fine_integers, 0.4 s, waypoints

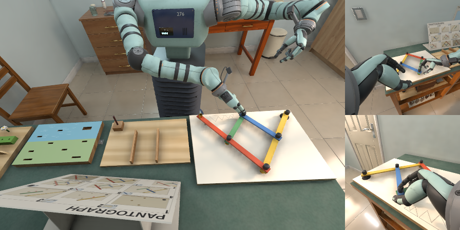R 385 324 871, -22 65 -73, 94 34 1, 15, tips 13 20 104, 15 57 105, 6 37 62. L 246 448 1031, 16 -62 -77, -97 -25 -1, 16, tips 13 -20 105, 13 -60 106, 5 -37 62. Base. Camera 887 139 1380, -64 -15 -75, -16 99 -7
38501,32439,87133,-14156,-20220,-5801,1458,1319,1977,10417,1520,5734,10479,566,3654,6192,24634,44788,103088,20640,-16077,7557,1560,1260,-1987,10459,1266,-5952,10561,545,-3661,6221,0,0,0

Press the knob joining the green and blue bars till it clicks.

38344,32534,85622,-14231,-20221,-5585,1596,1333,1957,10419,1182,6015,10545,565,3644,6192,24669,44912,103024,20750,-15901,7572,1649,1297,-1972,10458,1230,-5967,10509,522,-3686,6089,7,-51,-1
